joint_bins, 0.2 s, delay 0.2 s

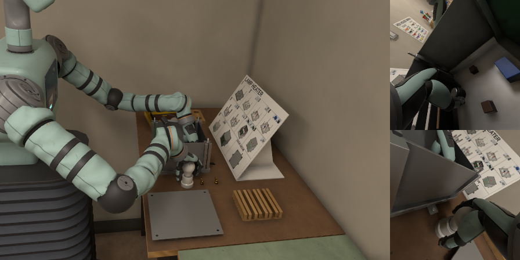R joints 50 36 -56 100 54 -78 68, 506 -68 36, 0 0 -100, 92 38 0, 58, tips 13 3 104, 20 74 105, 6 74 105. L joints 43 22 -25 76 80 -83 -20, 553 98 24, 9 4 -99, -36 93 0, 15, tips 13 -25 104, 20 -54 104, 5 -52 105. Torso joints 301. Base. Camera 287 -994 708, 22 86 -46, 98 -20 8

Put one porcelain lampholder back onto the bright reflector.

128 128 128 128 128 128 128 138 128 130 128 128 126 128 128 126 128 128 128 128 128 128 128 128 2 129 128 128 128 128 128 128 128 128 128 128 128 128
